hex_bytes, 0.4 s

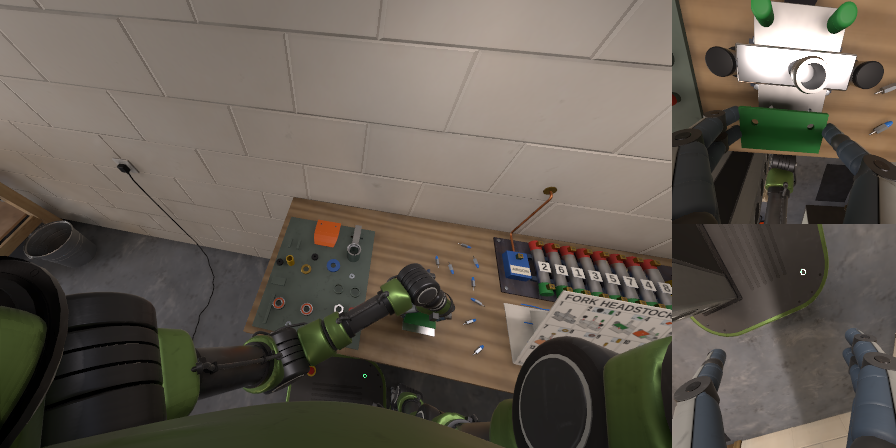R 204 1189 -86, 3 100 8, 37 -9 92, 126, tips 0 -75 146, 12 74 147, -12 74 147. L 256 793 181, -1 100 -1, 98 0 -21, 86, tips 0 50 145, 12 -53 147, -12 -52 146. Base. Camera 1726, 0 84 54, 100 0 0

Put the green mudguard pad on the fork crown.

7FC8008018008008000008008008008008008008008008007F880C874800800800706800800800800800800800800800800800800
